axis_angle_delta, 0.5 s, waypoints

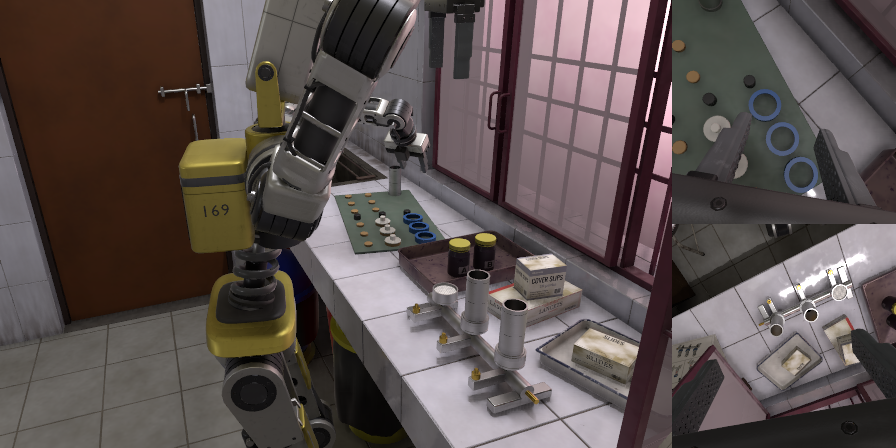R 303 -157 1396, 0 0 -100, 0 100 0, 110. L 423 477 1036, 34 46 -82, 78 -62 -3, 55. Base. Camera 40 -963 1506, 10 91 -40, 99 -12 -4

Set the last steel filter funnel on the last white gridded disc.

right position: 0.0 0.0 0.0
left position: 0.9 20.4 0.0; rotation: 0.42 -0.45 0.79 9.7
base: 0.0 0.0 0.0
